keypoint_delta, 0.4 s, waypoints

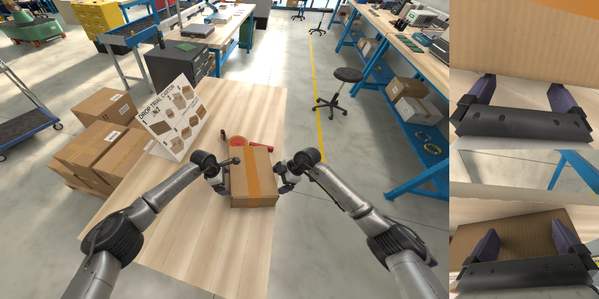R 232 639 359, -40 92 -1, 3 0 -100, 94. L 0 639 354, 45 89 1, 3 0 -100, 94. Base. Head -12 50. Camera 704, 0 77 64, 100 0 0

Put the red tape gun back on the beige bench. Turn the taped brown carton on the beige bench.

R517501497501498502495498502 L486500506496500496504500496 B500501500 E500500
